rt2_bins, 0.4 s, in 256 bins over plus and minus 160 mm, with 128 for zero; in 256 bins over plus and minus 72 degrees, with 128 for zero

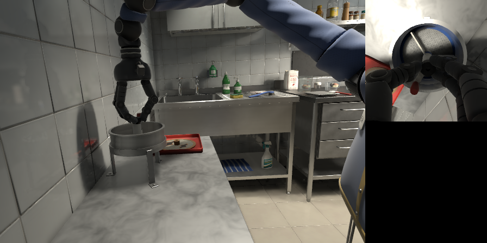R 752 4 1015, 0 0 -100, 66 75 0, 15, tips 0 -19 175, 15 15 176, -15 21 177. Camera 345 583 1147, 39 -89 -22, -92 -39 -5

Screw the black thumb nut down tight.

0 128 128 141 128 128 128 217 128 110 135 128 141 133 128 145 133
